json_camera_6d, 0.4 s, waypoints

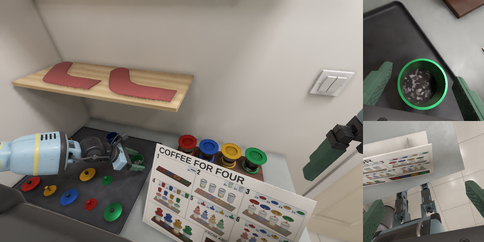R 254 92 209, 0 76 64, 92 25 -30, 110. L -197 178 669, 55 38 74, 50 56 -66, 83. Base. Head 15 40. Camera 618, 0 -77 -64
{"right": {"position": [0.254, 0.092, 0.209], "rotation": [0.393, -0.593, 0.703, 0.920, 0.252, -0.302], "gripper": 0.110}, "left": {"position": [-0.197, 0.178, 0.669], "rotation": [0.668, -0.734, -0.119, 0.502, 0.563, -0.656], "gripper": 0.083}, "base": [0.000, 0.000, 0.000], "head": [0.262, 0.698]}

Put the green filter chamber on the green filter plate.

{"right": {"position": [0.254, 0.092, 0.209], "rotation": [0.393, -0.593, 0.703, 0.920, 0.252, -0.302], "gripper": 0.110}, "left": {"position": [-0.197, 0.178, 0.669], "rotation": [0.669, -0.734, -0.118, 0.502, 0.563, -0.656], "gripper": 0.039}, "base": [0.000, 0.000, 0.000], "head": [0.259, 0.698]}
